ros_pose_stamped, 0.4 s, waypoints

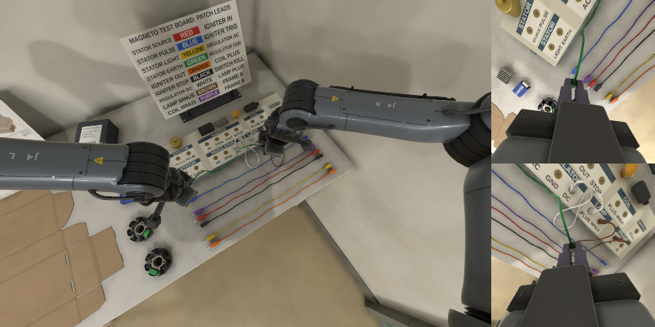R 533 -91 148, 25 10 -96, 96 -16 23, 11. L 394 173 147, 21 5 -98, -60 -79 -17, 11. Base. Head -3 66. Camera 219 -3 737, 40 -2 -92, -5 -100 0
right_pose: {position: {x: 0.5330, y: -0.0911, z: 0.1480}, orientation: {x: 0.752, y: 0.645, z: 0.130, w: 0.043}}
right_gripper: {position: 0.0109}
left_pose: {position: {x: 0.3940, y: 0.1729, z: 0.1473}, orientation: {x: -0.940, y: 0.322, z: -0.093, w: 0.056}}
left_gripper: {position: 0.0110}
base: {forward: 0.0000, left: 0.0000, turn_left: 0.000}
head: {pan: -0.052, tilt: 1.159}

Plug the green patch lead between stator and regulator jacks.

right_pose: {position: {x: 0.5344, y: 0.0200, z: 0.1319}, orientation: {x: 0.803, y: 0.527, z: 0.265, w: -0.082}}
right_gripper: {position: 0.0000}
left_pose: {position: {x: 0.4446, y: 0.1936, z: 0.1311}, orientation: {x: -0.937, y: 0.227, z: -0.264, w: -0.011}}
left_gripper: {position: 0.0000}
head: {pan: -0.053, tilt: 1.159}
